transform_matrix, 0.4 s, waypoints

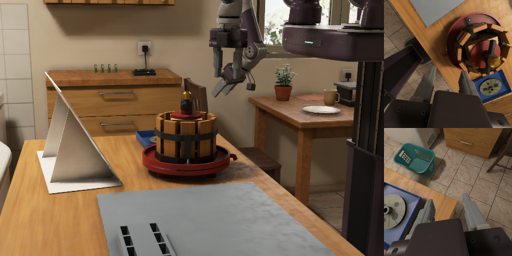R 247 -457 163, 40 -56 -72, -82 -58 0, 54. L 367 16 292, 1 0 -100, 77 -64 1, 46. Base. Camera 782 1371 465, -22 -95 -23, -97 22 1
right matrix: 0.422 -0.816 0.396 0.247 -0.590 -0.578 -0.564 -0.457 0.689 0.004 -0.725 0.163; gripper: 0.054
left matrix: 0.641 0.767 0.011 0.367 0.767 -0.641 0.000 0.016 0.007 0.008 -1.000 0.292; gripper: 0.046
base: 0.000 0.000 0.000

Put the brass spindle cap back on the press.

right matrix: 0.422 -0.816 0.396 0.248 -0.589 -0.578 -0.564 -0.458 0.689 0.005 -0.725 0.163
left matrix: 0.642 0.767 0.001 0.357 0.767 -0.642 0.004 0.022 0.004 -0.002 -1.000 0.291
